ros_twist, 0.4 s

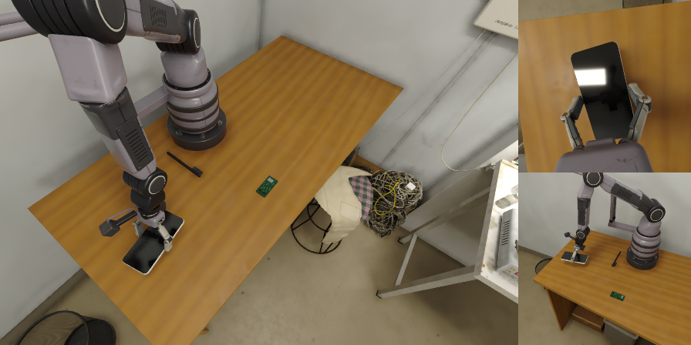R 221 -367 60, 7 -33 -94, -98 -20 -1, 72. Camera 506 -379 648, -28 47 -84, 80 60 6

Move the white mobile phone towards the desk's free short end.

twist: {linear: {x: -0.021, y: -0.082, z: -0.093}, angular: {x: -0.02, y: 0.01, z: 0.02}}
gripper: {position: 0.060}
